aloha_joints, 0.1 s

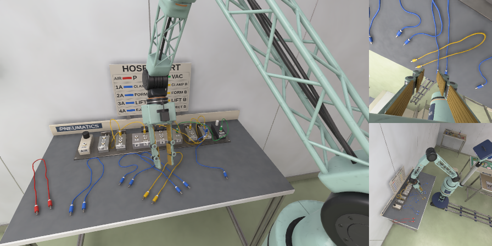R joints 64 45 111 14 52 -4, 340 -485 123, -2 49 -87, -95 -29 -14, 45. Torso joints 238. Base. Camera 434 107 721, -23 -80 -56, -97 25 5
[1.116, 0.793, 1.933, 0.248, 0.911, -0.075, 0.26, 0.238, 0.000, 0.000, 0.000]

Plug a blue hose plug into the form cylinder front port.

[1.095, 0.874, 1.876, 0.162, 1.052, -0.026, 0.26, 0.238, 0.000, 0.000, 0.000]
